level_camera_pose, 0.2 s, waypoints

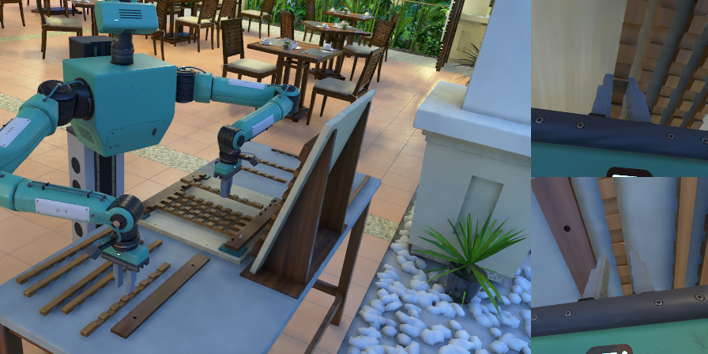R -254 808 988, 0 100 0, -91 0 42, 26. L -41 790 1511, 0 100 0, -43 0 -90, 17. Base. Camera 863, 5 43 90, 99 -13 0
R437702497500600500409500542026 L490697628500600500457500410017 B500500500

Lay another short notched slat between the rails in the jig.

R436707497 L489700627500600500457500410008
